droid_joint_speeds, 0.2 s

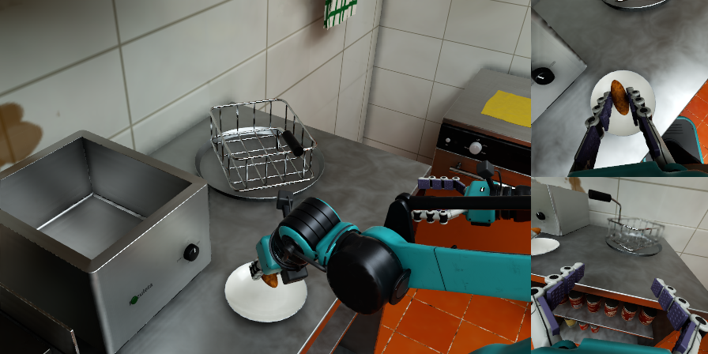R joints 4 19 161 73 58 104, 505 -8 81, 59 77 -25, 78 -63 -8, 116. L joints 33 -26 119 16 59 -29, 371 323 69, 57 8 -82, 14 -99 0, 28. Torso joints 75. Camera -285 485 739, 80 -19 -57, -21 -98 2

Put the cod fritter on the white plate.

[0.00, 0.00, 0.00, 0.00, 0.00, 0.00, 0.00, 0.01, 0.15, 0.29, 0.00, 0.00, -0.01, 0.77, 0.000]
